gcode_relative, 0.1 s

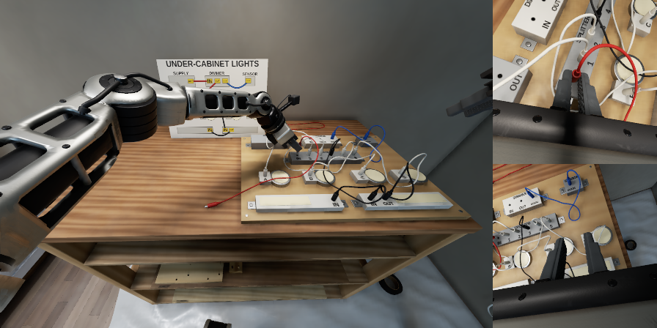R 531 -399 255, 57 5 -82, 8 -100 0, 26. L 602 -88 79, 24 -65 -73, -94 -34 0, 11. Base. Head 8 41. Camera 123 13 399, 75 11 -66, 15 -99 0

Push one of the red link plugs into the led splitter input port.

T2 G91 G1 X0.0 Y0.0 Z0.0 A0.0 B0.0 C0.0 S0.0
